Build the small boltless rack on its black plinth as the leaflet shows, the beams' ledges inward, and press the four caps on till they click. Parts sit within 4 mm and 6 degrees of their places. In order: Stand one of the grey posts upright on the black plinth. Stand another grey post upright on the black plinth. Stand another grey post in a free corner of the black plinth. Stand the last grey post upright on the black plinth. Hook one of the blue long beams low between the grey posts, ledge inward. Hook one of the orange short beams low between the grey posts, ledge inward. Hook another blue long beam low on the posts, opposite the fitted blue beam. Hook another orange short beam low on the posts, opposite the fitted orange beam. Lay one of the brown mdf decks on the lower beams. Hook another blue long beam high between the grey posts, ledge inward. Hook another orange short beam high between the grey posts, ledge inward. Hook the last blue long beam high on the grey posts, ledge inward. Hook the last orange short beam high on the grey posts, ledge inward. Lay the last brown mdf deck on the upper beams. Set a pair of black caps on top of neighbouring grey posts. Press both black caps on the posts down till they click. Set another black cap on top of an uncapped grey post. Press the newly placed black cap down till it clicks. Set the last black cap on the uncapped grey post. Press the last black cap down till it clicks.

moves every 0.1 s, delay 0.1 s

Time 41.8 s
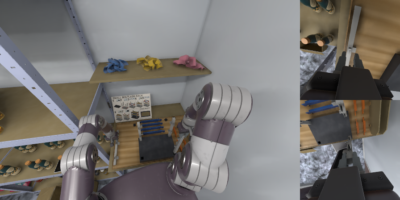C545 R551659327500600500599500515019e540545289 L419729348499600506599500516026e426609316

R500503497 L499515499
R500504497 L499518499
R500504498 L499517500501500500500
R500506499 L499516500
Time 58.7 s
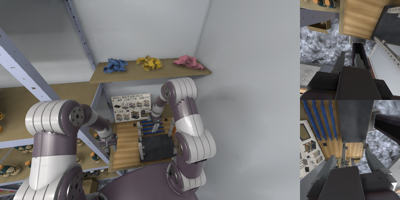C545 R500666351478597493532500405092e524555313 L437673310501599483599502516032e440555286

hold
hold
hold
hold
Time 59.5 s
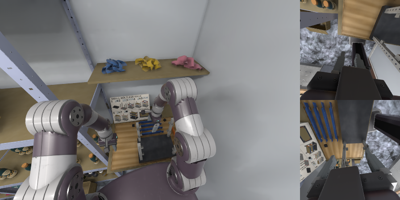C544 R501665352479598493533500406092e527556317 L439674311502599484599501516032e444555289

B519450462
B519449461
B517455464
B513466472
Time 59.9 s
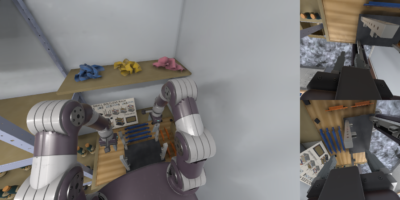C545 R500667350478597492533500405092e519556311 L437674309501599483599502516032e437555282

B507481485
hold
hold
hold
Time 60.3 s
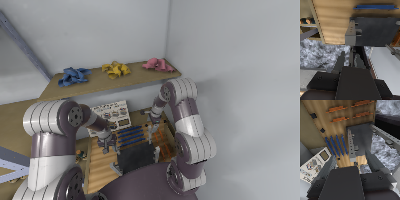C544 R499666350479597493533500406092e522555313 L436673309501599484599501516032e439555286

hold
hold
hold
hold
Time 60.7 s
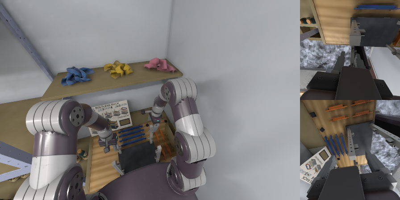C545 R500666351479597493533500405092e523556313 L437674310501599483599502516032e440555286

hold
hold
hold
R507507505 L508503505500493500500
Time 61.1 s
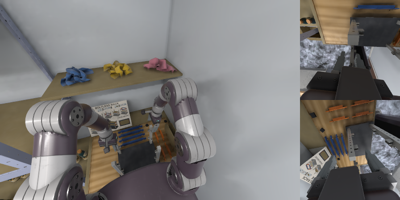C544 R500666351479597493533500405092e524556314 L438673310501599484599501516032e441555287

R516516513 L520507511501484500500
R522528520 L531512518502475500500
R523537524501501500500 L536517524502469499500
R521544525501502500500 L535524527503464499500
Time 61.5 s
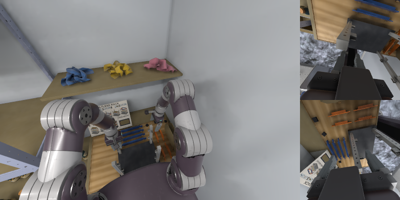C544 R506675357478597492533500405092e525561321 L446678316505599486591501542032e443558290

R517548524501502499500 L530529530503462499500
R514551520501502499500 L521534532503462498500
R513552517 L514539533503462498500
R514553510 L507542533502461497500
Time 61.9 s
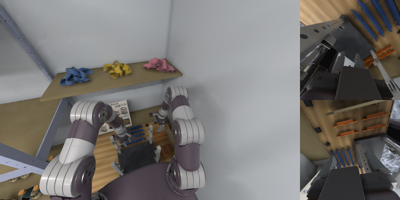C545 R514699368479597493530500405092e529583337 L458693331513599494550499587032e449573303

R515554505501499500500 L502544533501461496500
R513554501 L496546532501462495500
R509550498501498500500 L492548531501463495500
R503540496 L490549529500466494500
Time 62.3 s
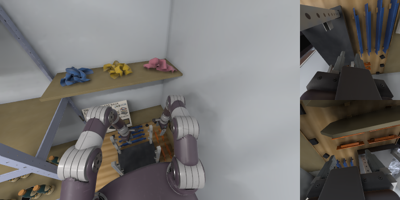C545 R519722370478597492532500405092e533603343 L457713344519598503496498600032e446593313

R499528496 L491548525500471494500
R497514497501500499500 L495539516501481496500
R498503498 L500528507501491498500
L502514502
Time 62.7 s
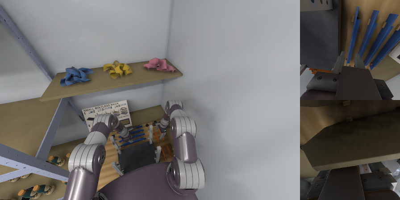C545 R520730369479598493532500405092e533610344 L456731351523597508468500595032e443611317

L501504500
hold
hold
hold
hold
